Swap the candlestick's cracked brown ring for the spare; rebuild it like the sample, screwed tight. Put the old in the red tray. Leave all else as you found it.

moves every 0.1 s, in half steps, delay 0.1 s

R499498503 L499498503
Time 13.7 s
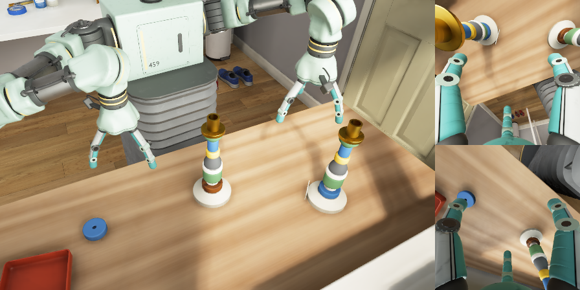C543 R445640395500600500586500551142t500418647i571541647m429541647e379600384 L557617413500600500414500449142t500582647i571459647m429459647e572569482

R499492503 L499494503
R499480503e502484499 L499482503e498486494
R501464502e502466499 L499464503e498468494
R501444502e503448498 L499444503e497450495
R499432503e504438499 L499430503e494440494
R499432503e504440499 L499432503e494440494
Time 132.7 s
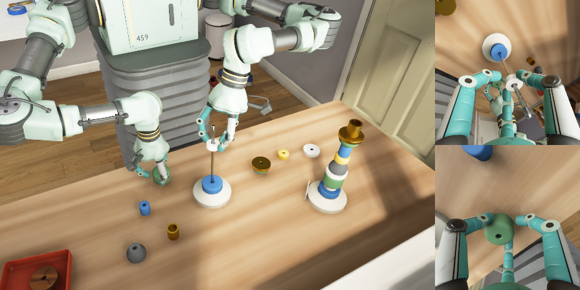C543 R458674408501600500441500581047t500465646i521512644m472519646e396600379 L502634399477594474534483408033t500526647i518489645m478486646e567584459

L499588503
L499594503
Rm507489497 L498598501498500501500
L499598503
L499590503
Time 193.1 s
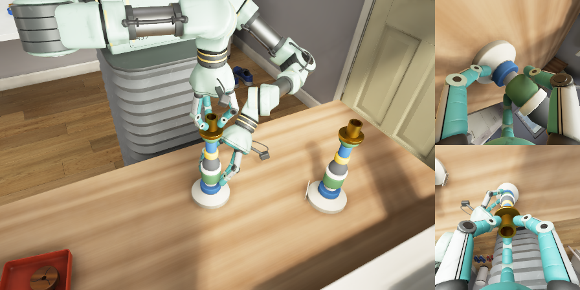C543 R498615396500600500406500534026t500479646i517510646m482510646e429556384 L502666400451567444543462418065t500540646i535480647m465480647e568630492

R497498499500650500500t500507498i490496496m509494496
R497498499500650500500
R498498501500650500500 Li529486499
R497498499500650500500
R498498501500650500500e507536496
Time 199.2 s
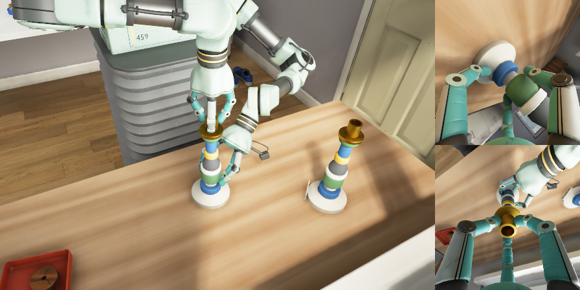C543 R498615396500600500587500450028t500478647i519511647m481511647e429546387 L502666400452567444543462418065t500540646i535480647m465480647e568630492

R498498501500504500500t500504498i494497497m505498498
R498498501500512500500t500508496i490494495m508496495
R498498501500548500500t500507497i492495497m506497496e502512496
R498498501500590500500t500507497i492495497m507496496
R498498501500624500500
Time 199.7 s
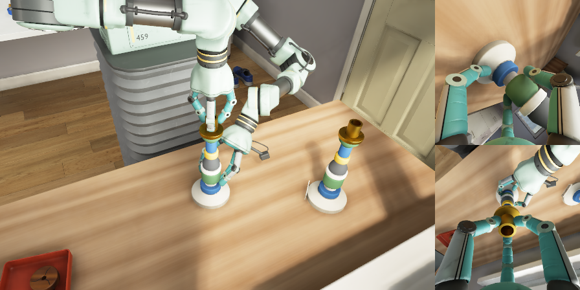C543 R498615396500600500579500439025t500479646i518510646m483510646e429547386 L502666399452567444543462418065t500540646i535480647m465480647e568630492

R498498501500640500500m507495496
R500498500500646500500
R500498500500650500500
R500498500500650500500
R498498501502650499500t500508497i492495496m509494496
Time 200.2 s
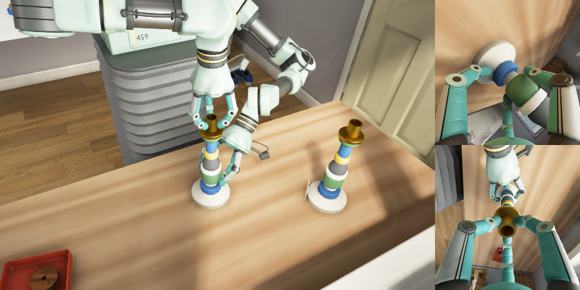C543 R498615396500600500499500400025t500479646i517510646m482510646e429549386 L502666399452567444543462418065t500540646i535480647m465480647e568630492

R500498500502650499500i492494496
R500498500500650500500t500509497i491493496m510494495
R500498500501650502500t500509496i490493495m511493494e501520494
R500498500501650502500i490492495m512492494
R500498500500650500500t500509496
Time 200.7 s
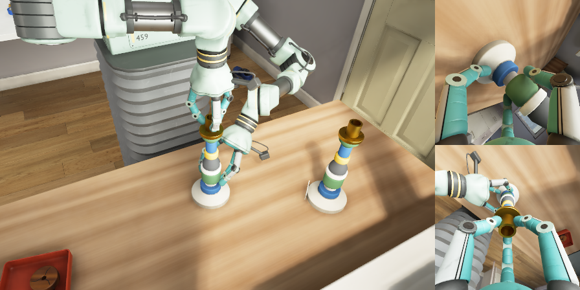C543 R498615396500600500421500439025t500480646i517510646m482510646e429551385 L502666400452567444543462418065t500540646i535480647m465480647e568630492

R500498500500652500500
R500498500500652500500
R500498500500650500500
R500498500500650500500e503528493
R500498500500650500500
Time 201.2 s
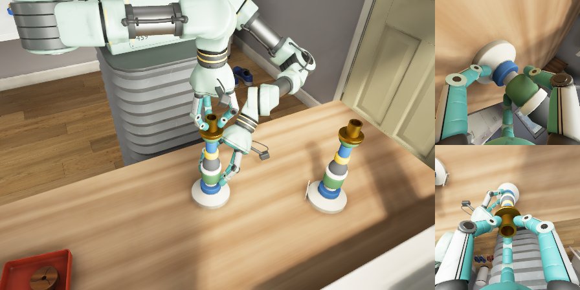C543 R498615396500600500410500543024t500480646i517510646m483510646e429556384 L502666399452567444543462418065t500540646i535480647m465480647e568630492

R499498498500650500500
R499498498502650499500
R499498498500650500500
R499498498500650500500i488493494m510491494
R498498501500650500500
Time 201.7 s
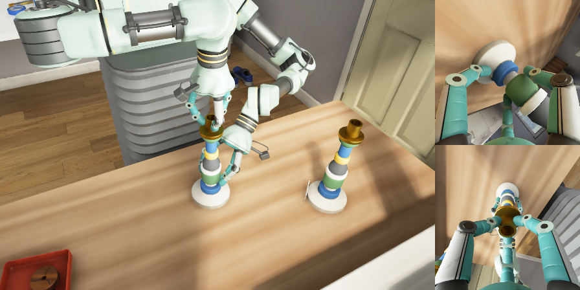C543 R498615396500600500477500597024t500480646i518510646m483510646e429560383 L502666399452567444543462418065t500540646i535480647m465480647e568630492

R500498500500652500500
R498498501500652500500e507540496
R499498498500650500500
R497498499502650499500
R497498499500650500500
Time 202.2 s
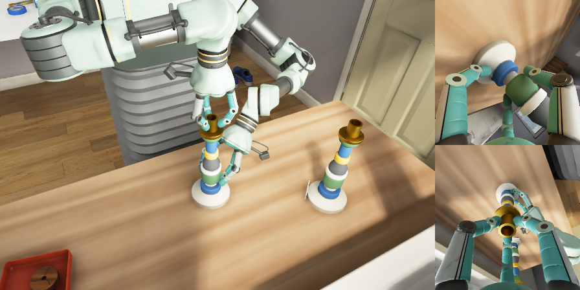C543 R498615396500600500570500571024t500480646i517510646m483509646e430566382 L502666399452567444543462418065t500540646i535480647m465480647e568630492

R498498501500650500500
R498498501500642500500
R498498501500606500500
Ri490492494
hold
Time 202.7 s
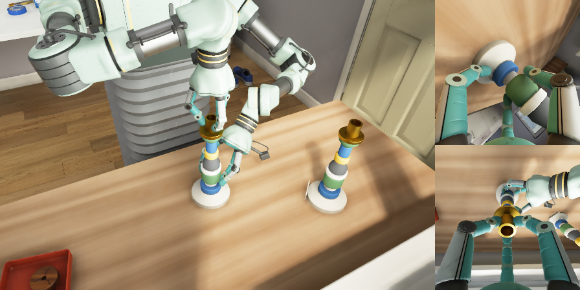C543 R498615396500600500598500480024t500479646i517510646m483509646e432573382 L502666399452567444543462418065t500540646i535480647m465480647e568630492

Rt500506497i494495497m507495496
hold
Rt500507497
Rt500506498i495496498m505496497
Rt500502499i498499499m502498499 Li527486500
R497498499500494500500t500499500i501500500m499500500
R497498499500474500500t500498500i502501500m498501500
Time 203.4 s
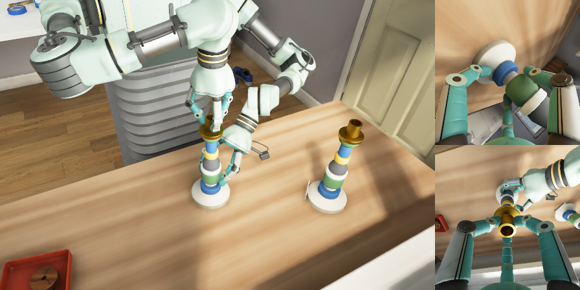C543 R498615396500600500596500473026t500479646i518510646m482510646e432573382 L502666399452567444543462418065t500540646i535480647m465480647e568630492

R497498499500450500500t500497500i503501500m497501500
R498498501500414500500m498501500
R500498500499382498500i502501500m498501500
R500498500500360500500i502501500m499502500
R497498499500350500500t500499500m499502500
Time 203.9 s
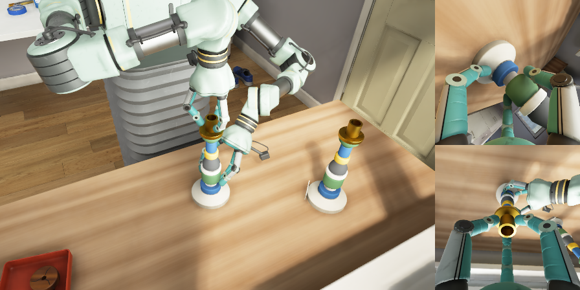C543 R498615396500600500598500520033t500475646i521512646m479511646e431569382 L502666399452567444543462418065t500540646i535480647m465480647e568630492

R497498499500346500500i501501500
R497498499500346500500
R498498501500344500500e498474504
R498498501499344498500
R498498501500344500500
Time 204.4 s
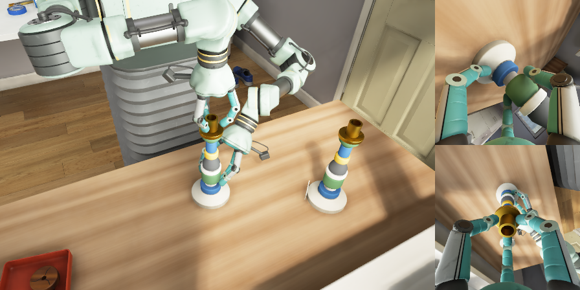C543 R498615396500600500543500590035t500474646i522513646m478513646e430563382 L502666399452567444543462418065t500540646i535480647m465480647e568630492

R497498499500344500500
R497498499500344500500
R499498498500344500500
R499498498499344498500
R500498500499344498500
